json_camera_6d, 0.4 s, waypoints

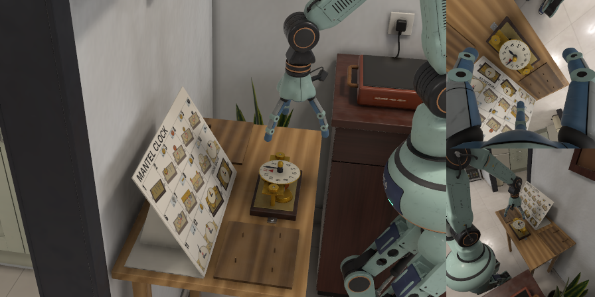R 175 -56 1525, -1 84 54, 14 54 -83, 142, tips 0 -82 147, 71 41 146, -71 41 146. Base. Camera 1816, 0 -83 -55
{"arm": {"position": [0.175, -0.056, 1.525], "rotation": [0.990, -0.068, 0.125, 0.142, 0.540, -0.829], "gripper": 0.142, "thumb": [0.000, -0.082, 0.147], "index": [0.071, 0.041, 0.146], "middle": [-0.071, 0.041, 0.146]}, "base": [0.000, 0.000, 0.000]}

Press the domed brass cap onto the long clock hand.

{"done": true}
